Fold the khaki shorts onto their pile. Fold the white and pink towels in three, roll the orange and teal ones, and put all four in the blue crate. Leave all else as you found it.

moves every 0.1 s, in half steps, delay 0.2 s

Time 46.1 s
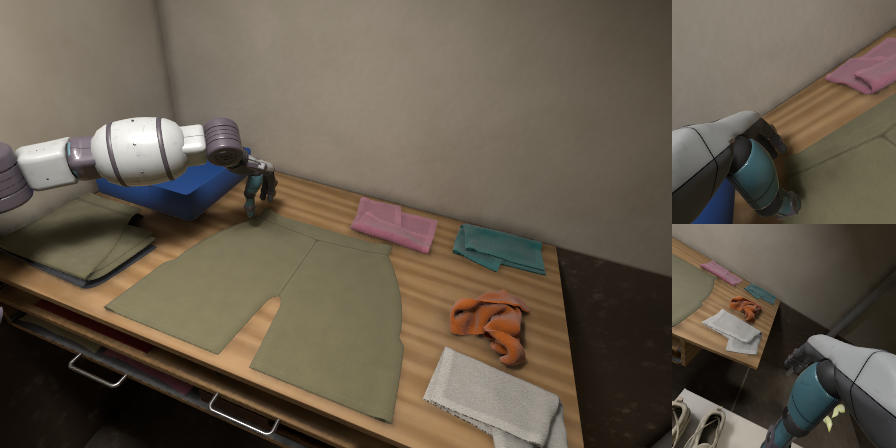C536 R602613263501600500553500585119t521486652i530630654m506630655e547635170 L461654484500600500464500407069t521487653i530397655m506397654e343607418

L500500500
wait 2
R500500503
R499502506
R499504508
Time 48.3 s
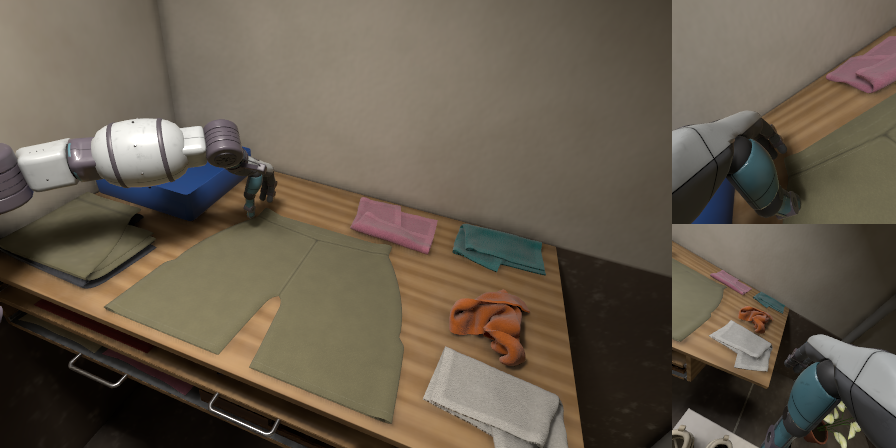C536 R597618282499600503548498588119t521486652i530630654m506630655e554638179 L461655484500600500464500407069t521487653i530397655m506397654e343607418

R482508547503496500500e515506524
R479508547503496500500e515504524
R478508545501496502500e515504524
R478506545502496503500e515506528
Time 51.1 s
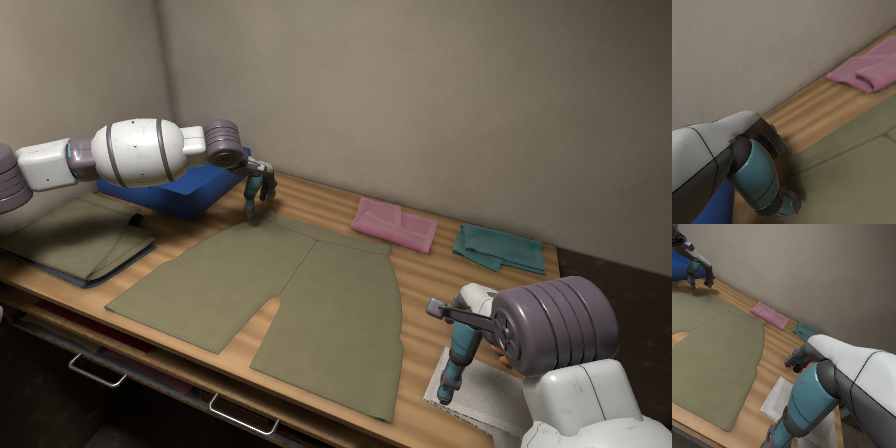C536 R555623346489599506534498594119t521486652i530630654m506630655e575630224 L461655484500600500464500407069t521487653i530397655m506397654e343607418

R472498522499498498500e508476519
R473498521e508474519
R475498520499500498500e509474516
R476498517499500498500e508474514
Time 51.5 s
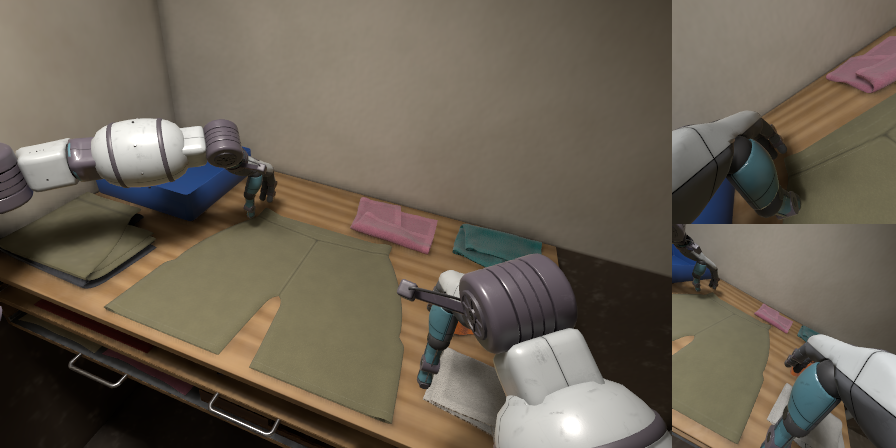C536 R548622352491599505533498594119t521486652i530630654m506630655e577625229 L461655484500600500464500407069t521487653i530397655m506397654e343607418

R477498516500500497500e505472514
R479500515499500498500e505474514
R482500513499500498500e504474512
R484500512498500497500e505476511
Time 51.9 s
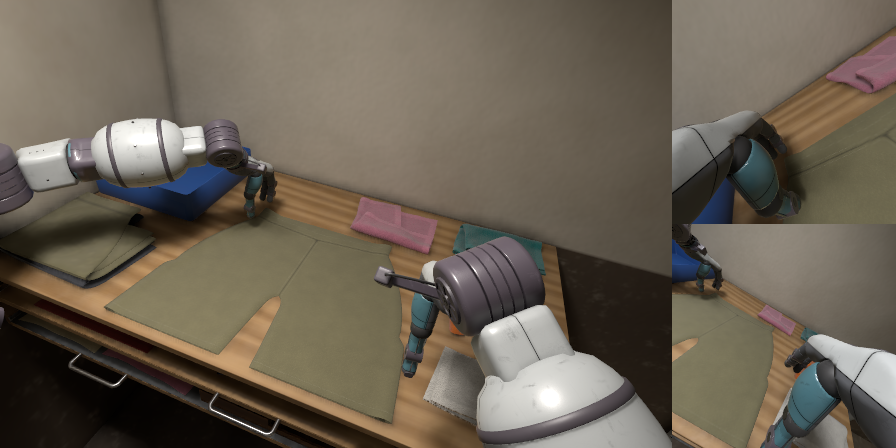C536 R543622355492600504533499594119t521486652i530630654m506630655e578619233 L461655484500600500464500407069t521487653i530397655m506397654e343608418

R484500509e503474510
R484500509499502498500e503476510
R486500508500502497500e501476509
R487502506499502496500e503480508
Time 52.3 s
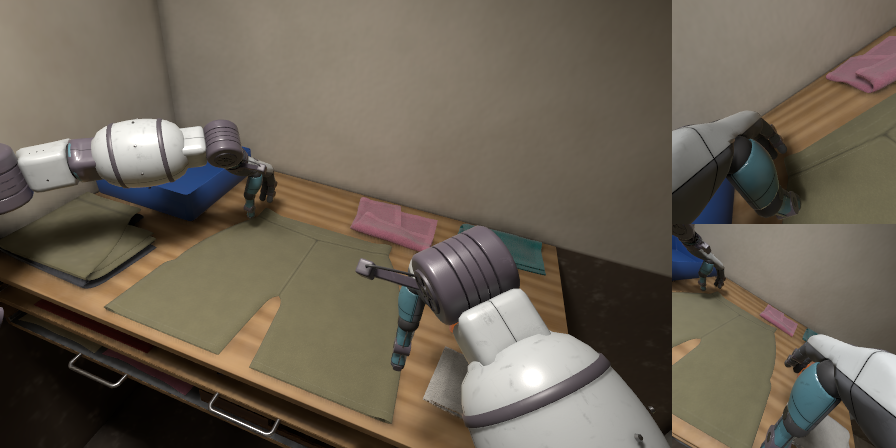C536 R540622358494600502533500594119t521486652i530630654m506630655e579614236 L461655484500600500464500407069t521487653i530397655m506397654e343608418

R490500507e502478506
R492500506499500498500e500476507
R492500503499502498500e501480504
R492500503499502498500e500482507
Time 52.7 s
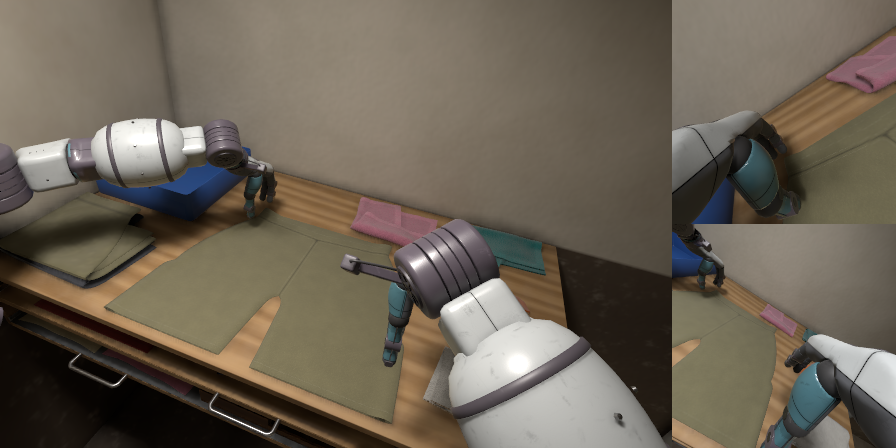C536 R537622359497600502534499594119t521486652i530630654m506630655e580609237 L461655484500600500464500407069t521487653i530397655m506397654e343608418

R492502503e499482506
R495500503499500498500e501486502
R497500502499502498500e501486502
R497500502499502498500e501486502
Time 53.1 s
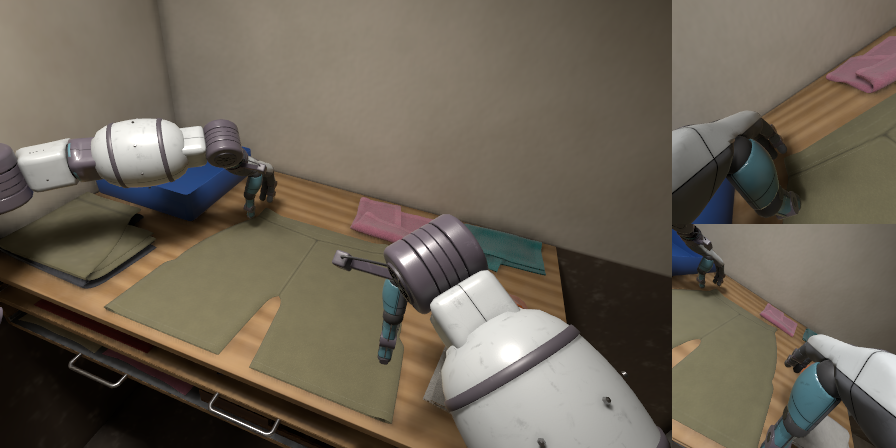C536 R536622360498600501535500594119t521486652i530630654m506630655e580605238 L461655484500600500464500407069t521487653i530397655m506397654e343607418

Re500486500
R497500500499500498500
hold
R498502501
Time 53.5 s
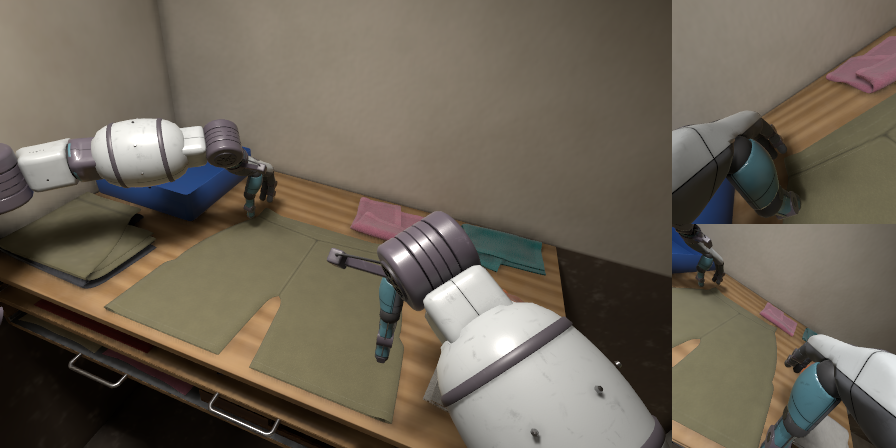C536 R535622360499600500536500593119t521486652i530630654m506630655e580602239 L461655484500600500464500407069t521487653i530397655m506397654e343607418

hold
hold
hold
R488500504t500501501i500499501m500498500
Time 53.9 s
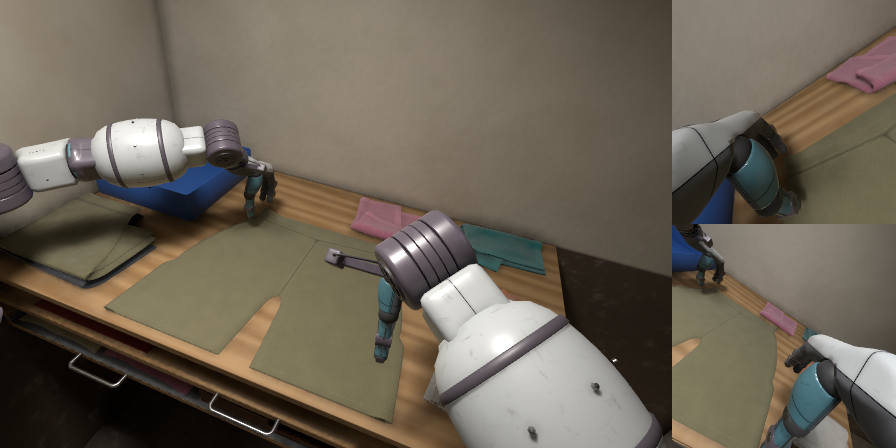C536 R534622360500600500536500593119t521486652i530630654m506630655e580602239 L461655484500600500464500407069t521487653i530397655m506397654e343608418

R474500508502498499500t500505501i500495501m500495500e499492520
R452500519502494499500t500508501i500492501m500492500e501492539
R432500529500492500500t500511501i500491500m500490500e501492560
R412504535498490501500t500512501i500495499m500489500e498496584
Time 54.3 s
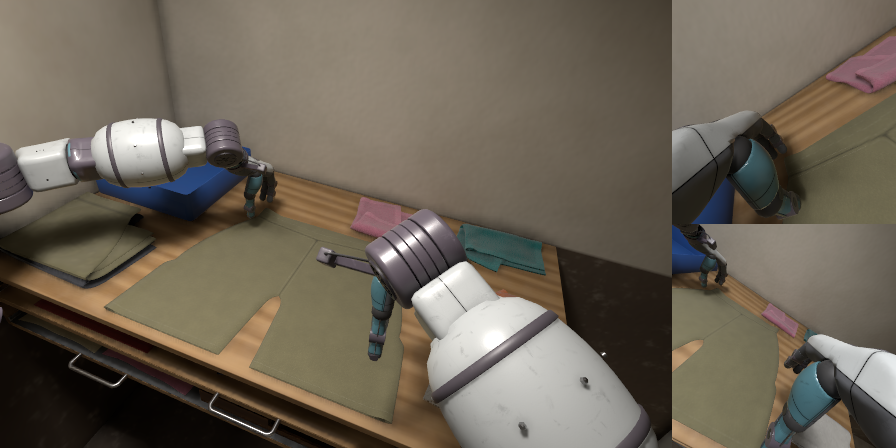C536 R531622362500600500535500594117t521489652i530624655m506627654e580601241 L461655484500600500464500407069t521487653i530397655m506397654e343607418

R400504539500488500500i500497498m500489500e493494598
R397506538500488500500i500496499m500489500e490494600
R400506539500490500500t500501498i500493499m500489500e486490601
R402506538500490500500t500504499i500490500m500495500
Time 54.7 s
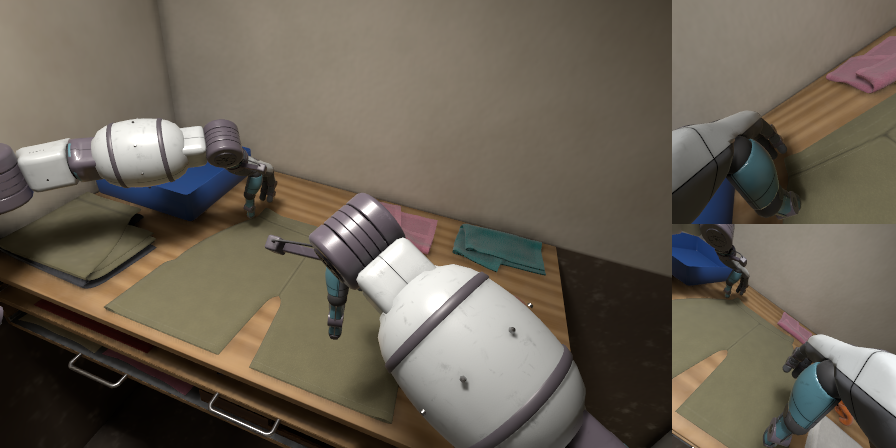C536 R512623369500600500528500596092t521503655i530616655m506614654e580600257 L461655484500600500464500407069t521487653i530397655m506397654e343608418

R403508537500490500500t500508500i500490500m500495500
R406510537500490500500t500509500i500495500m500497500
R408510536500490500500t500504500i500497500e468496596
R408512536500490500500t500503500e465496593
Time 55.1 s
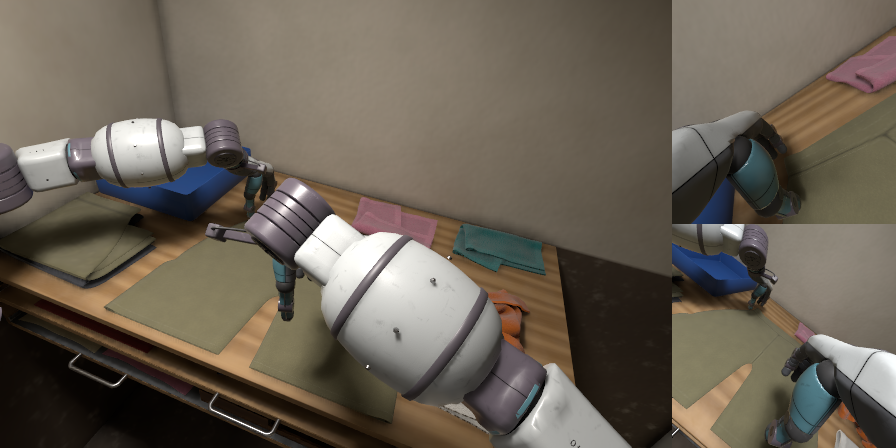C536 R494624376500600500522500598080t521506653i530606655m506606654e575599279 L461655484500600500464500407069t521487653i530397655m506397654e343607418

R408512536501492502500t500501500i500498500m500499500e462494588
R409514535501492502500t500507500i500494500m500497500
R411514534503492500500t500501500i501500500m500499500
R413518532502492499500i500501500m500501500
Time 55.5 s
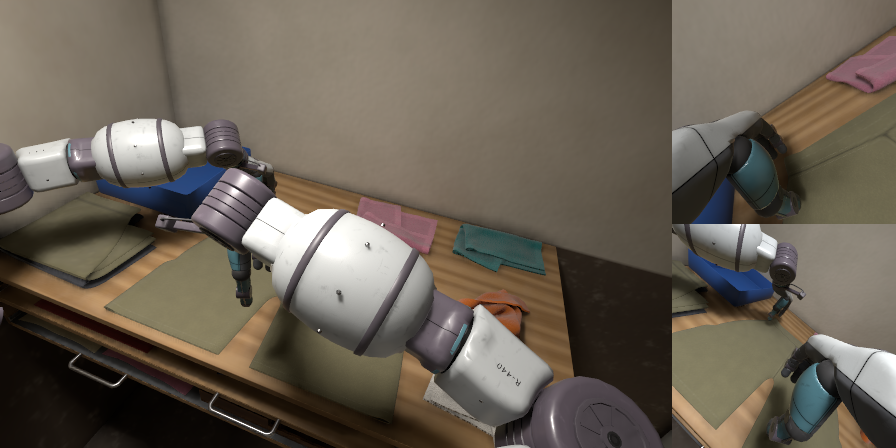C536 R475627383500600499515501599072t521511653i530603655m506604655e568598299 L461655484500600500464500407069t521487653i530397655m506397654e343608418

R414516534500494500500i500503500e451500579
R415518533500494500500m500501500e445496575
R415518533e442498573
R416518530501496502500e441506569
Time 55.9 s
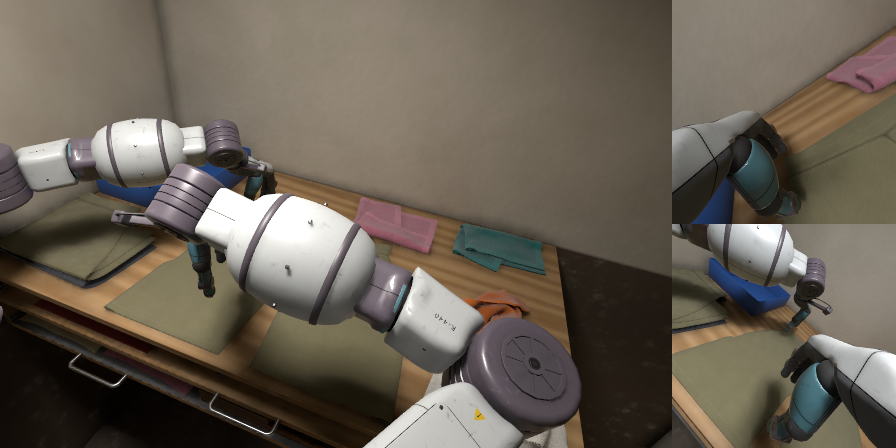C536 R454631391501600499510501600070t521513653i530603655m506603655e557598317 L461655484500600500464500407069t521487653i530397655m506397654e343607418

R419520531501494502500e442510563
R419524531e442510560
R420522532503496500500e434506559
R420528529e438512554
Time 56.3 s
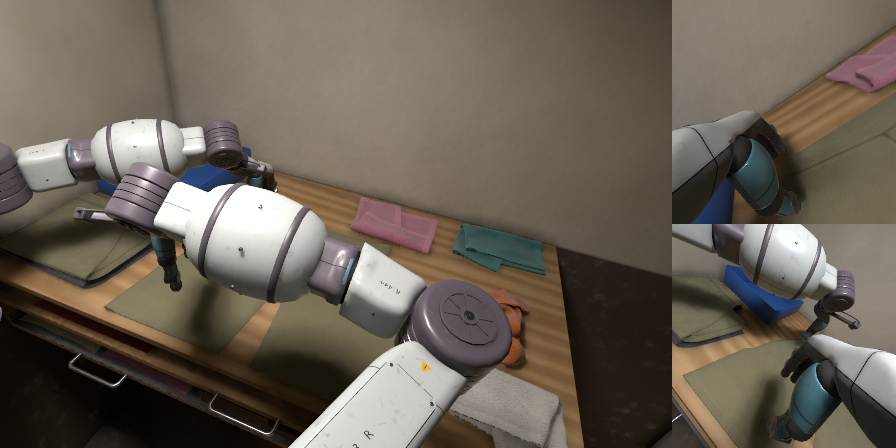C536 R436635397501600499506501600070t521513653i530603655m506603655e544599331 L461655484500600500464500407069t521487653i530397655m506397654e343608418

R422534528e435512551
R425548529500498500500
R429556528
R436562523501498502500
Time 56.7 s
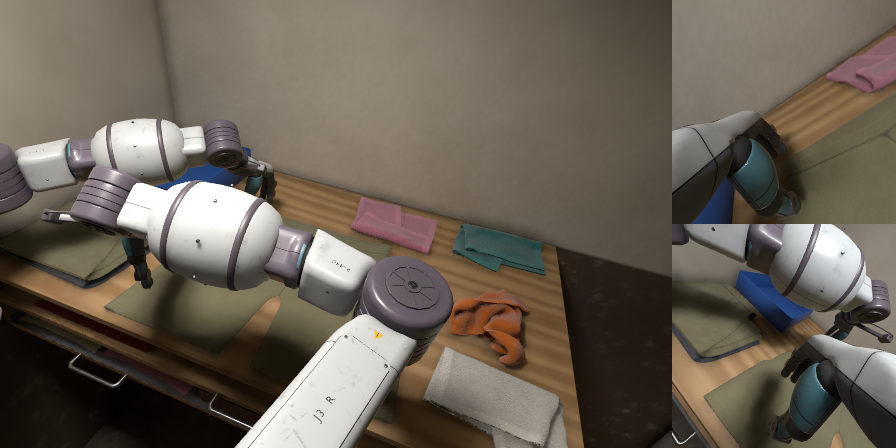C536 R419641404501600500505500600070t521513653i530603655m506603655e531600343 L461655484500600500464500407069t521487653i530397655m506397654e343607418

R445556519
R462540512e468520518
R479524508e483508510
R491510504
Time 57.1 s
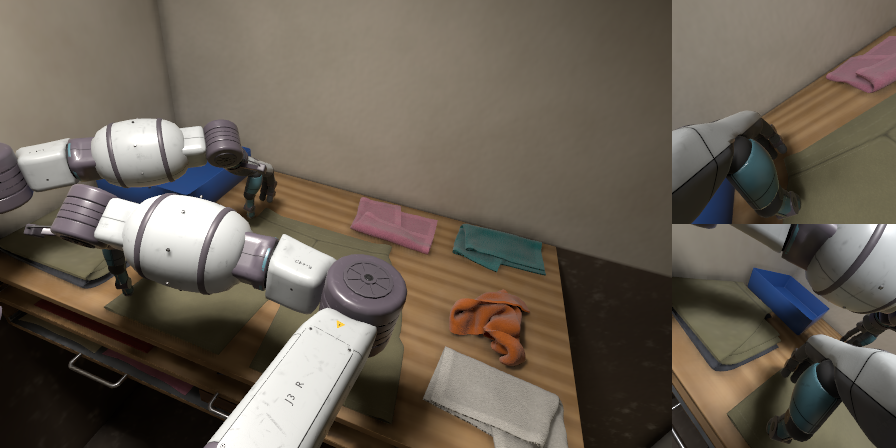C536 R407653409501600499503501600070t521513653i530603655m506603655e518607351 L461655484500600500464500407069t521487653i530397655m506397654e343607418

hold
hold
hold
R500504500 L500504500
R500508500 L500508500
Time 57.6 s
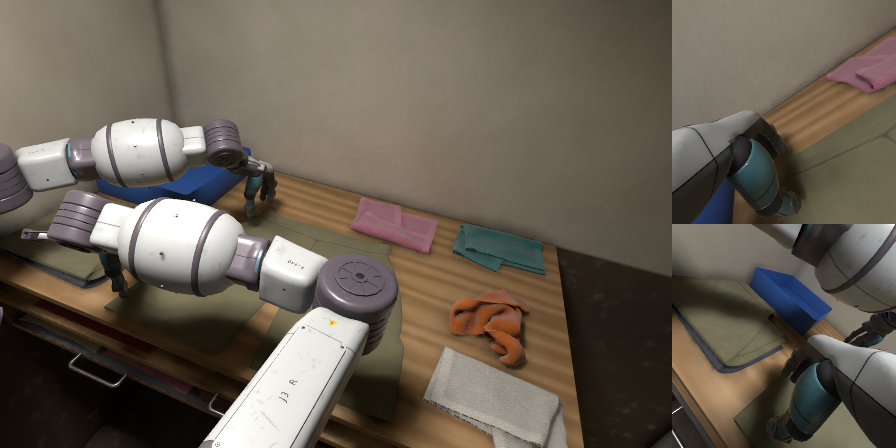C536 R405655409500600500503500600070t521513653i530603655m506603655e516608352 L461655484500600500464500407069t521487653i530397655m506397654e343608418

R502512499500498500500 L500514500
R500518497 L502518499
R500524497 L502524499
R500526497 L502528499
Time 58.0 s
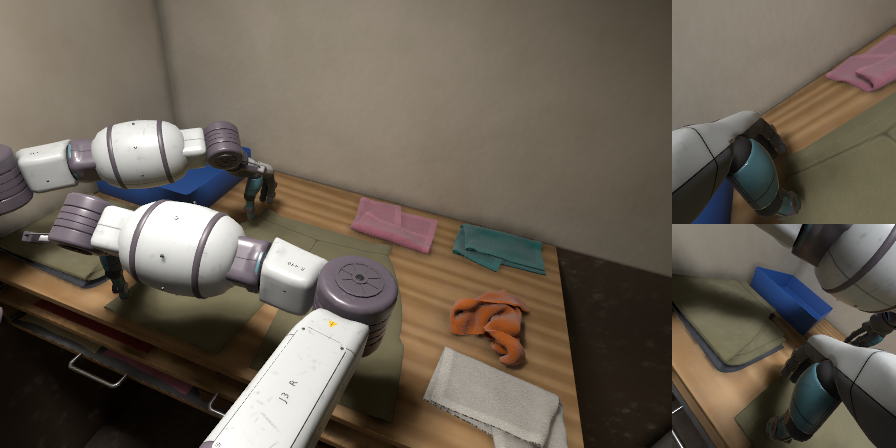C536 R405656409500600500503500600070t521513653i530603655m506603655e516609352 L461656484500600500464500407069t521487653i530397655m506397654e343608418

R500524497 L500528500
R500520497 L500522500
R502516499 L500514500
R502510499 L500508500
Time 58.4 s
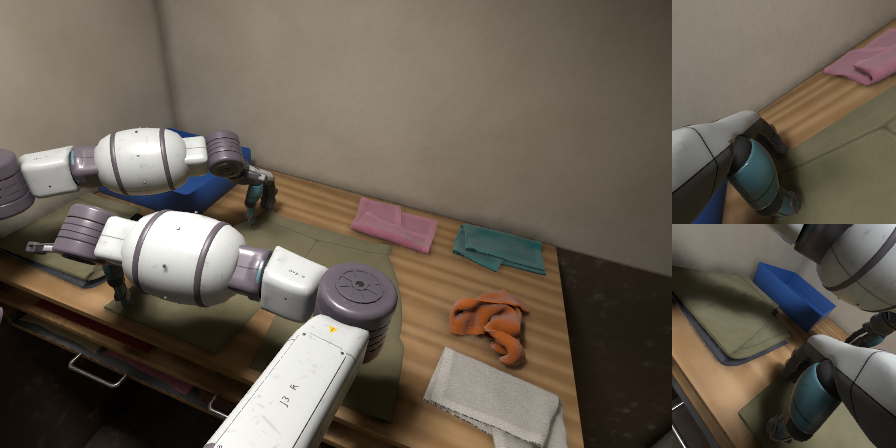C536 R405662409500600500502500600070t521513653i530603655m506603655e516613352 L462662484500600500464500407069t521487653i530397655m506397654e343611418

L500504500
L500502500
hold
hold
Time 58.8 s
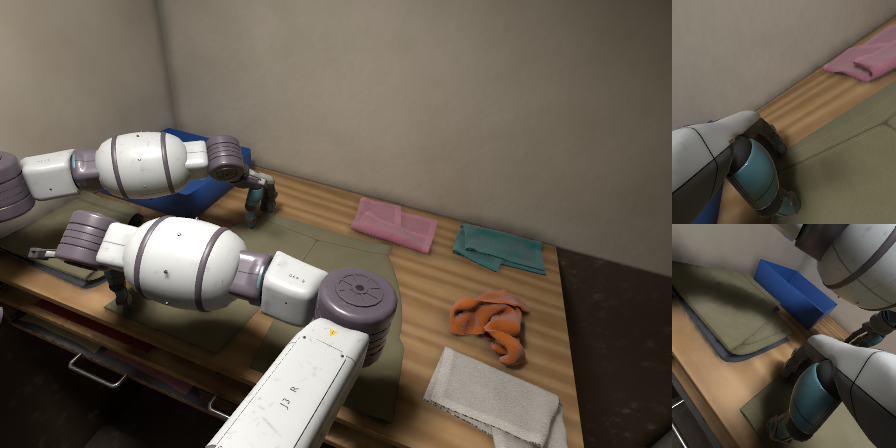C536 R405664408500600500502500600070t521513653i530603655m506603655e516614352 L462664484500600500464500407069t521487653i530397655m506397654e343612418

R500504500 L500504500
R500508500e500496500 L500508500
hold
hold
hold
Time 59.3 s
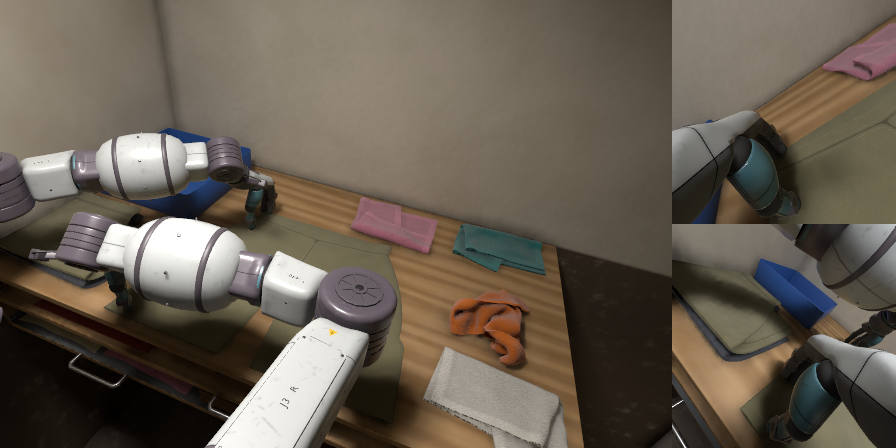C536 R405664408500600500502500600070t521513653i530603655m506603654e516614352 L462665484500600500464500407069t521487653i530397655m506397654e343612418

R500506500 L500504500
R500508500 L500506500
R500508500 L500506500
hold
Lt500501500
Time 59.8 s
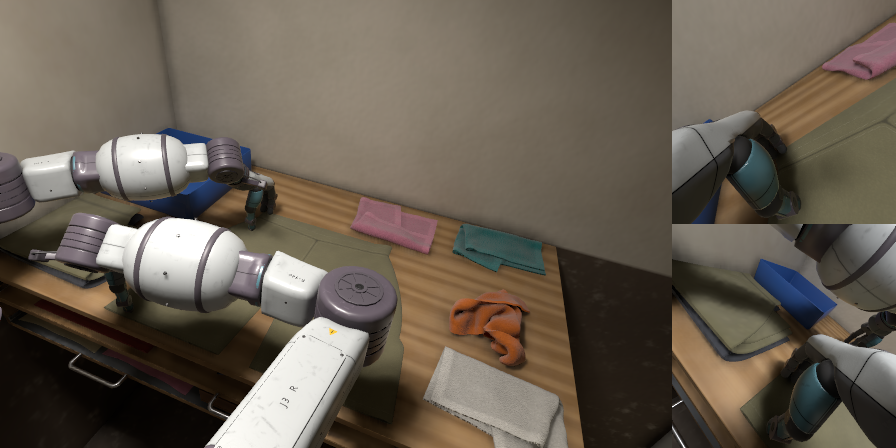C536 R405665408501600501502499600070t521513653i530603655m506603654e517613352 L462665484500600500464500407069t521487653i530397655m506397654e343612418

hold
Rt500502500i500499500m500499501 Lt500498500i500501500m500502500
Rt500505500i500495500m500495501 Lt500495500i500505500m500505500
Rm500495500
Ri500495500m500495500 Lm500505500
Rt500504500i500495500m500495500 Lt500496500i500505500m500505500
Ri500495500m500495500 Li500505500m500505500
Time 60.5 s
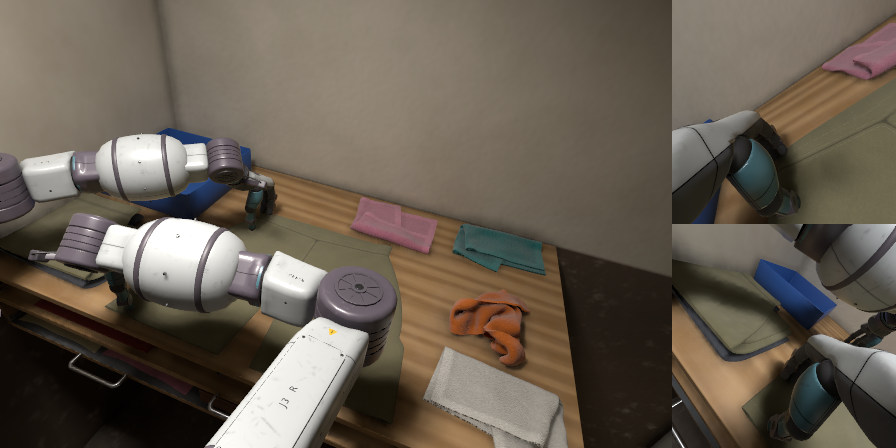C536 R405665408501600501502499600065t521515653i530600655m506601655e516613352 L462665484500600500464501407064t521485653i530400655m506400654e343612418

Rt500504500i500495500 Lt500496500i500505500m500505500
Rt501504500i500495500m500495500 Lt501495500i500505500m500505500
Rt501505500i500495500m500495500 Li500506500m500505500
Ri500494500 Lt500495500i500506500m500505500
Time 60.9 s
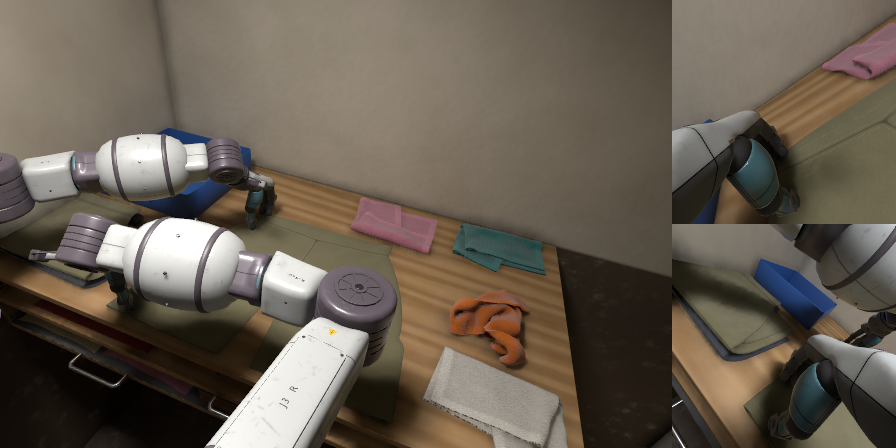C536 R405665408501600501502499600059t521517653i530595655m506598654e517613352 L462665484500600500464500407058t521484653i530404655m506405654e343612418

Rt500505500i500494500m500495500 Lt500495500i500506500m500505500
Rt500505500i500494500m500495500 Lt500494500i500506500m500505500
Rt500505500i500494500m500495500 Lt500494500i500506500m500505500
Rt501505500i500493500m500495500 Lt500493500i500506500m500505500
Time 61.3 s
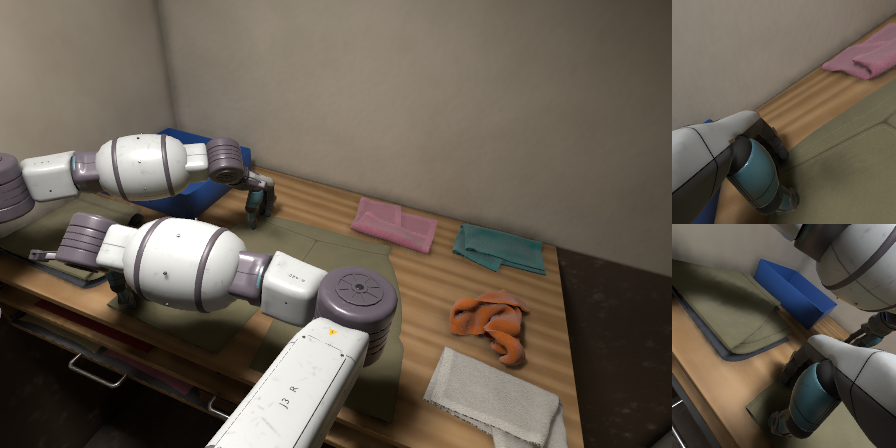C536 R405665408501600501502499600051t521520654i529590655m506594654e517613352 L462665484500600500464500407049t521481654i529411655m506412654e343612418

Rt501506500i500493500m500495500 Lt501493500i500507500m500505500
Ri501492499m500495500 Lt501497499i500507499m500505500
Rt500506500i501497499m500495500 Li500507499m500505500
Rt500506500m500495500 Li500507499m500505500
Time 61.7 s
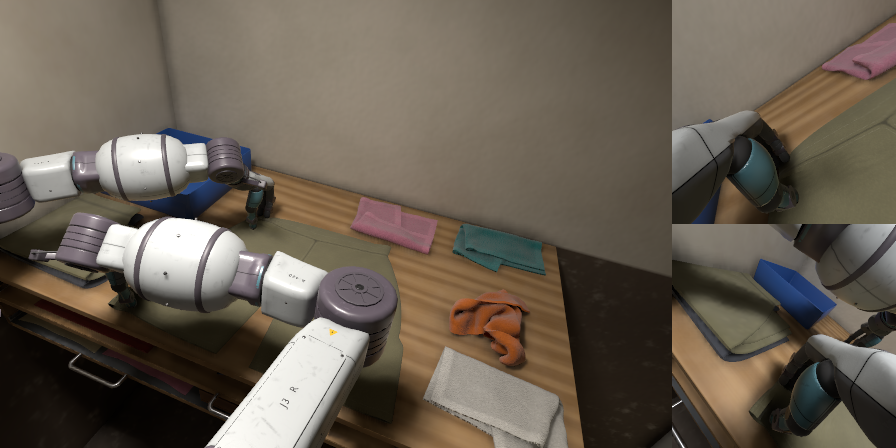C536 R405664408500600501503499600042t521525654i529585656m506588654e517613352 L462665484500600500464500407040t521478654i529418655m506418654e343612418

Rt500506500m500495500 Lm500505500
Rt501507500m500495500 Li500504500m500505500
Rt501507499m500495500 Li500504500m500505500
Rt501508499m500499500 Li500504500m500505500
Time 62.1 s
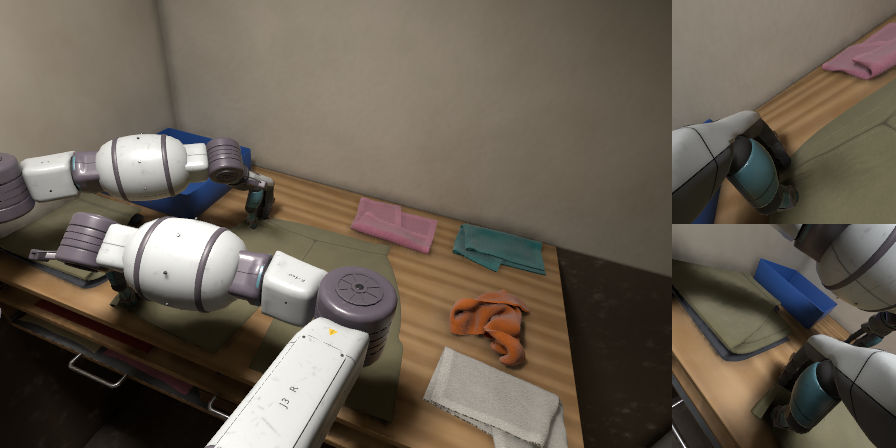C536 R405664408501600500502500600035t521528654i530583654m506585655e517613352 L462665484500600500464500407033t521478653i529424654m506423654e343612418

Li500504500m500505500
Rt500505500 Li500504500m500505500
Rt500504500 Li500505500m500505500
Rt500504500 Li500505500m500505500
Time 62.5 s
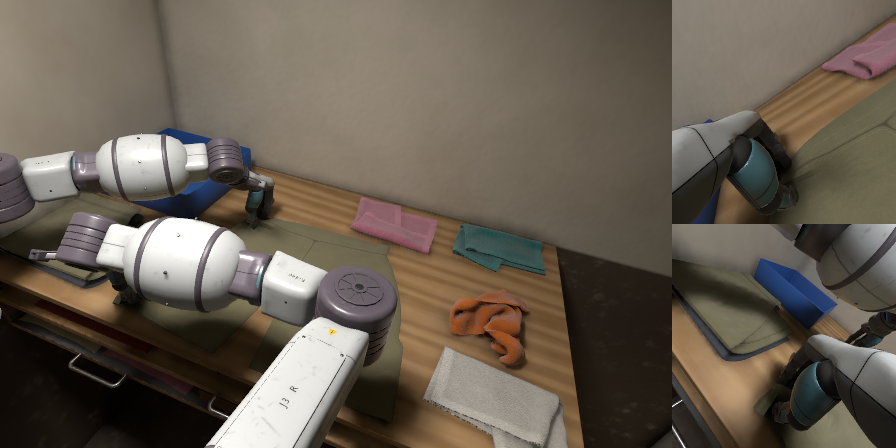C536 R405665408501600500502500600028t521535653i530583654m505584654e516613352 L462665484500600500464500407027t521477653i529429655m506430655e343612418

Rt500505500 Li500505500m500505500
Rt501505500 Li500505500m500505500
Rt501505500 Li500506499m500504499
Rt501506500 Lt500488499i500505498m500502499
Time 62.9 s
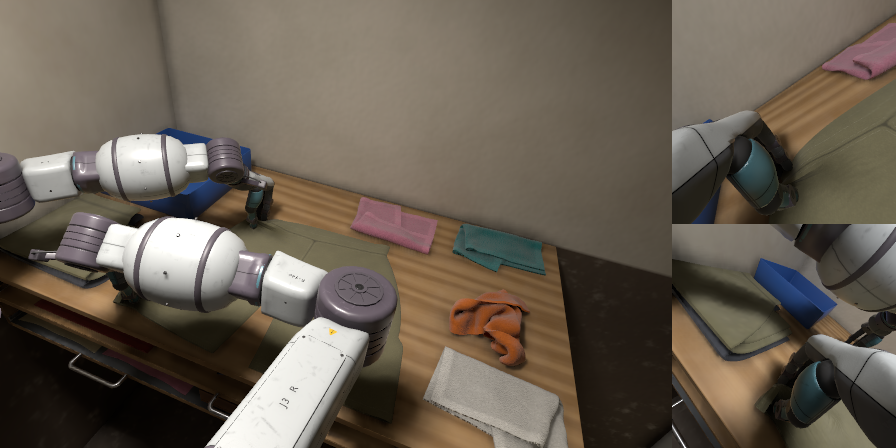C536 R405665408501600500502500600025t521538654i530583654m505584655e516613352 L462665484500600500464500407022t521477653i529434655m506436655e343612418

Rt501506500 Lt502475496i500512495m500505497
Rt501506499 Lt503463491i499518491m501509495
Rt501507499 Lt504463489i499520491m501511495
hold
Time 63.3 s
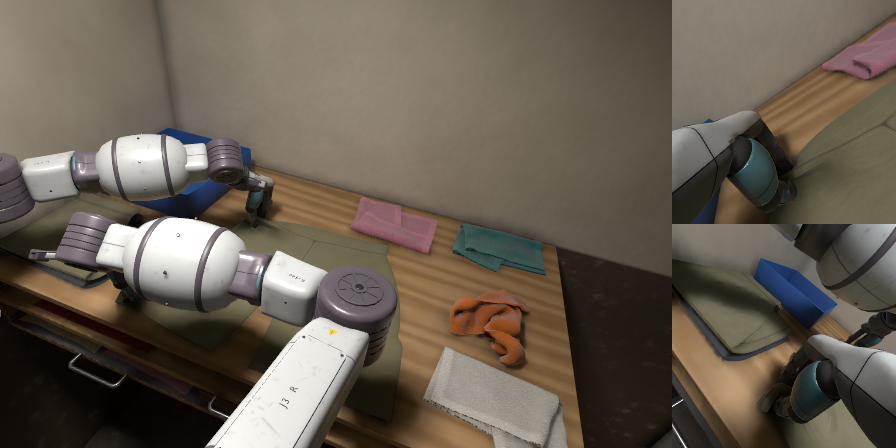C536 R405664408501600500502500600021t521542654i530583654m505584655e516613352 L462665484500600500464500407005t522467652i530443652m506441653e343612418

Lt503468489i498518491
Rt500504500 Lt503467488i499519491m500507496
Rt500504500 Lt504466488
Rt500504500 Lt504466488
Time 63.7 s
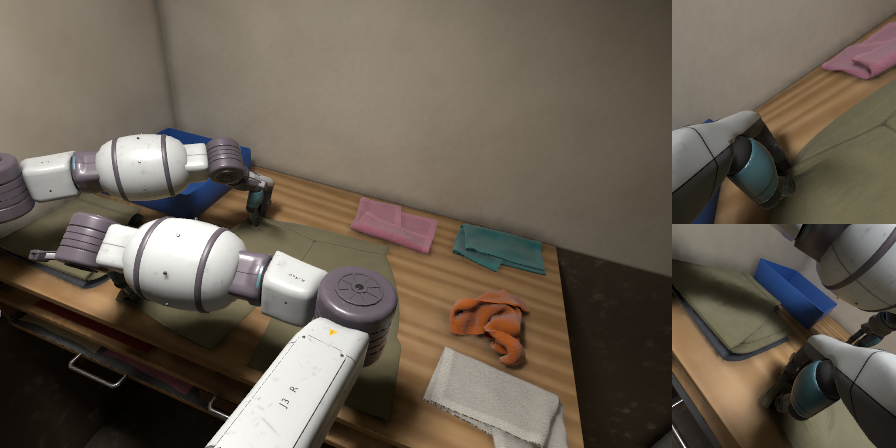C536 R405664408501600500502500600016t521547653i530583654m505584655e517613352 L462665484500600500464500407000t522464652i529444653m507444652e343612418

Rt500505500 Lt504465488
Rt500505500
Rt501507497i500496499m501497499 Lt504464487
Rt502520492i499488497m501493498
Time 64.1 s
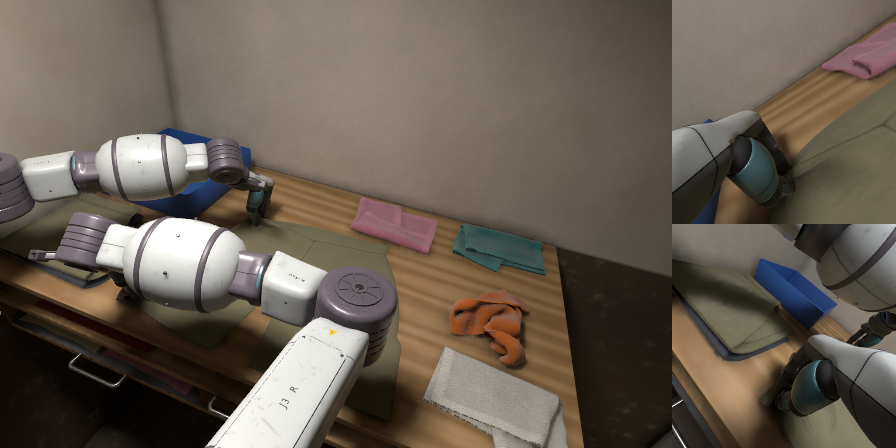C536 R405664408501600500502500600013t521550654i530583654m505584655e517613352 L462665484500600500464500407000t522464653i529444652m508444652e343612418

Rt504530486i499480494m501488496
Rt504529486i499480494m500488496
hold
hold
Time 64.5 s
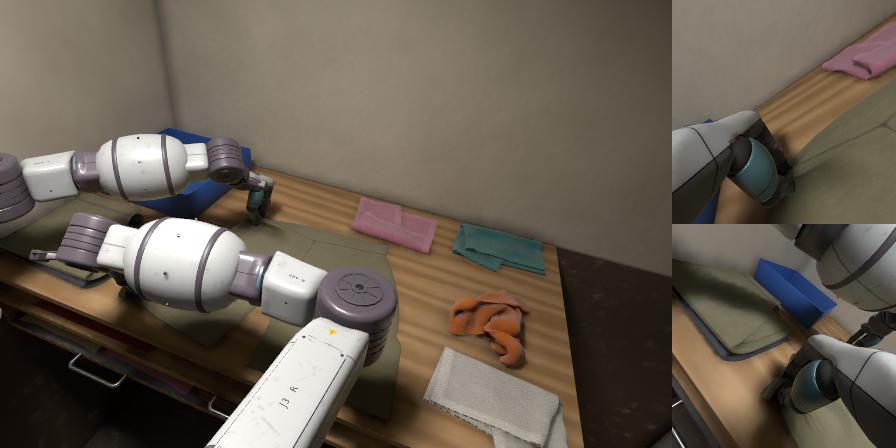C536 R405665409501600501503499600001t521559651i530579653m506582654e517614352 L462665484500600500464500407000t522464653i529444652m508444652e343612418

Rt504527486i500481493m501490497
hold
hold
hold
hold
Rt504527486
hold
hold
hold
hold
L500506503
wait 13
L500508503
hold
hold
hold
R500502500 L502504503
R502496499498500501500 L502500503
R503486498500502503500 L504492502501502502500
R503476498i500481493 L506484498e504484502
